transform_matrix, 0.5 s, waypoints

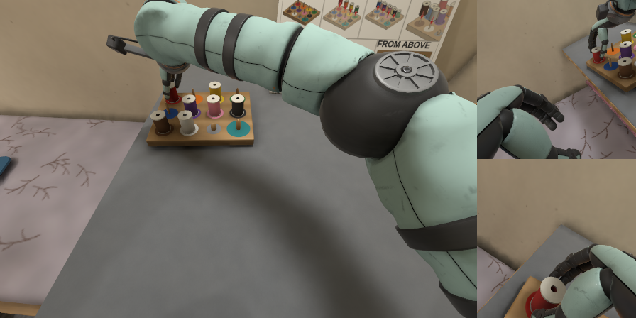R 719 172 54, 4 35 -94, 100 -7 1, 39, tips 13 13 105, 18 65 105, 3 65 105. L 477 367 141, 0 -33 -95, -100 -3 1, 36, tips 13 -15 104, 18 -64 105, 3 -64 105. Base. Head 0 28. Camera 304 2 314, 60 0 -80, 0 -100 0
right matrix: 0.059 0.998 0.035 0.719 0.935 -0.067 0.348 0.172 0.349 0.013 -0.937 0.054; gripper: 0.039; thumb: 0.013 0.013 0.105; index: 0.018 0.065 0.105; middle: 0.003 0.065 0.105
left matrix: 0.035 -0.999 0.004 0.477 -0.945 -0.035 -0.325 0.367 0.325 0.007 -0.946 0.141; gripper: 0.036; thumb: 0.013 -0.015 0.104; index: 0.018 -0.064 0.105; middle: 0.003 -0.064 0.105
base: 0.000 0.000 0.000
head: 0.000 0.489

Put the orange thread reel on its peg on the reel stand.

right matrix: 0.059 0.998 0.035 0.719 0.935 -0.067 0.348 0.171 0.349 0.013 -0.937 0.057
left gripper: 0.037; thumb: 0.013 -0.016 0.105
